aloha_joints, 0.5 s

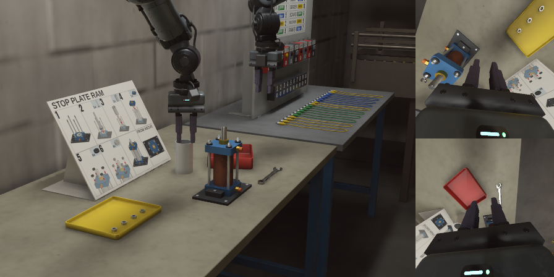R joints 52 67 -86 121 -69 -28 48, 303 -312 255, 0 0 -100, -100 0 0, 30. L joints 65 25 -108 96 -63 -25 99, 365 106 183, 1 0 -100, 86 52 1, 25. Torso joints 712. Base. Camera -312 1336 564, 43 -86 -26, -89 -45 1
[1.141, 0.438, -1.893, 1.674, -1.091, -0.443, 1.734, 0.27, 0.911, 1.169, -1.506, 2.105, -1.201, -0.483, 0.835, 0.32, 0.712, 0.000, 0.000, 0.000]

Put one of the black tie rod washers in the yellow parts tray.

[1.184, 0.130, -1.861, 1.619, -1.246, -0.398, 1.927, 0.27, 0.909, 1.169, -1.507, 2.104, -1.199, -0.484, 0.833, 0.32, 0.713, 0.000, 0.000, 0.000]
